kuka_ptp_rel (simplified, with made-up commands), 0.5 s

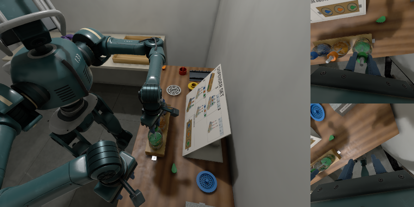R joints 92 45 -78 91 -88 103 50, 500 -238 1105, 0 1 -100, -8 -100 -1, 52. L joints 91 16 -88 86 -89 92 -115, 474 21 1039, 0 0 -100, -10 -100 0, 31. Torso joints 453. Base. Camera 661 -300 1624, -31 57 -76, 90 43 -5

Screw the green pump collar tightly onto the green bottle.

R: PTP_REL {A1 0.10, A2 0.00, A3 0.05, A4 -0.03, A5 0.07, A6 0.11, A7 -0.01}
L: PTP_REL {A1 1.91, A2 0.09, A3 -1.00, A4 -0.14, A5 1.89, A6 -0.43, A7 11.58}
L: GRIP(26.5)
SET_torso({t1 -1.0})
